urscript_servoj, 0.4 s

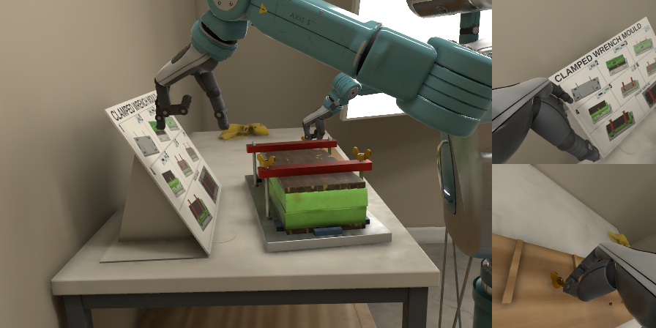R joints 93 72 -82 124 49 -76 73, 533 -336 838, 1 0 -100, 96 -29 1, 0, tips 15 39 124, 16 52 126, 6 44 71. L joints 121 76 -79 86 96 -74 26, 577 446 1038, 6 -33 -94, -99 -14 -1, 62, tips 15 5 124, 15 -99 125, 6 -43 74. Torso joints 165. Base. Camera 255 1074 1136, 34 -91 -24, -94 -33 -5
servoj([1.6282, 1.2612, -1.4328, 2.1634, 0.8598, -1.3349, 1.2774]) # right
rq_move(255) # right
set_thumb([0.015, 0.039, 0.124]) # right
set_index([0.016, 0.052, 0.126]) # right
set_middle([0.006, 0.044, 0.071]) # right
servoj([2.1070, 1.3335, -1.3818, 1.4995, 1.6703, -1.2904, 0.4451]) # left
rq_move(91) # left
set_thumb([0.015, 0.005, 0.124]) # left
set_index([0.015, -0.099, 0.125]) # left
set_middle([0.006, -0.043, 0.074]) # left
set_torso([0.165])
set_base([0.000, 0.000, 0.0000])

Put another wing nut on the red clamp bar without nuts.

servoj([1.6385, 1.2620, -1.4226, 2.1661, 0.8753, -1.3478, 1.2697]) # right
set_thumb([0.018, 0.058, 0.116]) # right
set_index([0.020, 0.034, 0.117]) # right
set_middle([0.007, 0.044, 0.066]) # right
rq_move(92) # left
set_thumb([0.015, 0.005, 0.125]) # left
set_middle([0.006, -0.044, 0.074]) # left
